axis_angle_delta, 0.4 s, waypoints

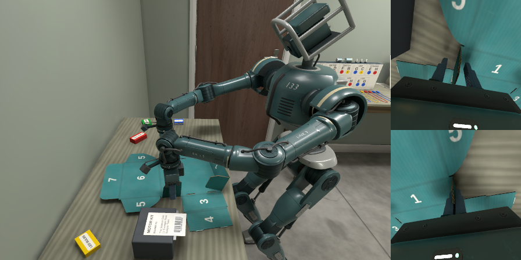R 575 -91 36, -1 0 -100, -7 -100 0, 2. L 590 141 35, -3 0 -100, -6 -100 0, 40. Base. Camera 682 750 635, -24 -84 -49, -97 26 2

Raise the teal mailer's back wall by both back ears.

right position: -1.3 0.1 0.9; rotation: -0.07 -1.00 -0.01 16.7; gripper: 0.0
left position: -2.0 0.0 0.9; rotation: 0.07 1.00 -0.01 8.5
base: 0.0 0.0 0.0
